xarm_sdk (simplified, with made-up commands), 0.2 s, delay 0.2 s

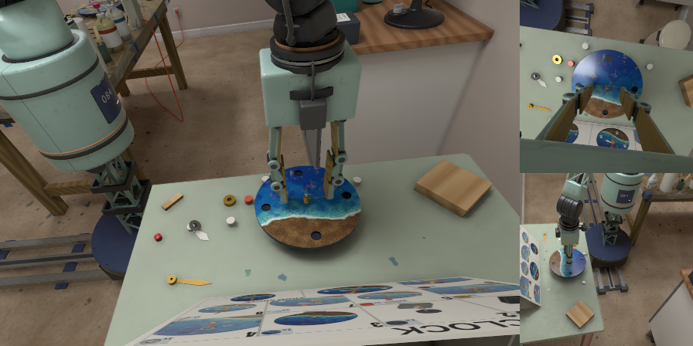R 684 -480 92, 0 -1 -100, 100 0 0, 69. Camera 631 -840 493, -5 71 -70, 99 -3 -11
arm.set_servo_cartesian([683.8, -479.6, 91.9, -179.8, 0.5, 89.9])
arm.set_gripper_position(335)

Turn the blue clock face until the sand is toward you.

arm.set_servo_cartesian([684.5, -478.2, 81.7, -179.8, 0.5, 90.0])
